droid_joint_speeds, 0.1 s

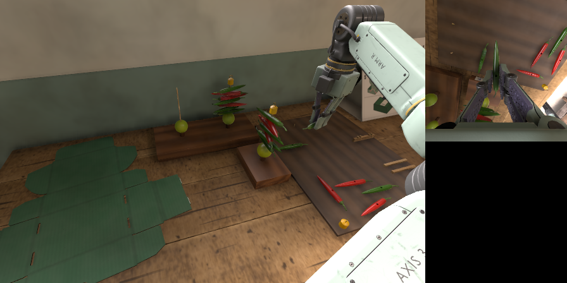R joints 58 109 -81 68 -75 106 62, 777 -215 1014, -1 1 -100, -75 -67 0, 12. Torso joints 618. Base. Camera 240 12 1357, 75 11 -65, 15 -99 0

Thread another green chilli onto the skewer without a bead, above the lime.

[-0.65, 0.30, -0.06, -0.86, 0.05, 0.33, 0.08, 0.93, 0.000, 0.000, 0.000, 0.00]
